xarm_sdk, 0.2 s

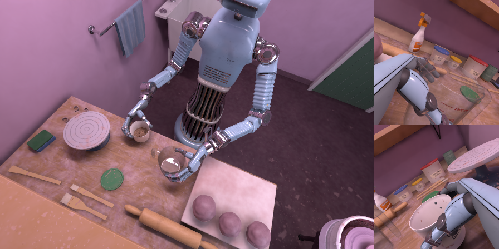R 545 -240 65, 47 81 -34, 87 -50 0, 92, tips 16 35 129, 24 144 127, 6 144 127, -11 142 123, -28 142 106. L 636 -18 91, 8 -90 -43, -100 -8 0, 105, tips 16 -30 127, 25 -152 127, 6 -151 127, -11 -148 122, -28 -148 106. Camera 848 42 850, -49 -9 -87, -38 92 12
right.set_servo_cartesian([544.5, -239.8, 64.7, -179.8, -70.0, 59.9])
right.set_gripper_position(723)
right.move_thumb(15.8, 35.4, 129.2)
right.move_index(24.3, 143.9, 127.5)
right.move_middle(6.4, 143.5, 127.4)
right.move_ring(-11.5, 141.9, 122.6)
right.move_little(-27.7, 142.0, 106.4)
left.set_servo_cartesian([635.7, -17.8, 91.0, -179.6, -64.7, -85.5])
left.set_gripper_position(829)
left.move_thumb(16.0, -29.6, 126.6)
left.move_index(24.9, -151.8, 127.2)
left.move_middle(6.5, -150.9, 127.3)
left.move_ring(-11.3, -147.7, 122.3)
left.move_little(-27.7, -148.0, 106.4)

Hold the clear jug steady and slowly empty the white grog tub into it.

right.set_servo_cartesian([550.1, -236.5, 96.3, -180.1, -69.5, 60.1])
right.set_gripper_position(606)
right.move_thumb(15.9, 40.8, 129.9)
right.move_index(23.9, 137.2, 128.5)
right.move_middle(6.5, 141.4, 127.5)
right.move_ring(-11.3, 140.4, 122.2)
right.move_little(-27.7, 142.0, 106.3)
left.set_servo_cartesian([635.8, -17.6, 91.2, -179.7, -64.7, -85.4])
left.set_gripper_position(712)
left.move_thumb(16.3, -37.5, 127.9)
left.move_index(24.5, -144.6, 129.0)
left.move_middle(6.5, -146.7, 128.3)
left.move_ring(-11.3, -145.2, 122.3)
left.move_little(-27.2, -148.5, 106.2)
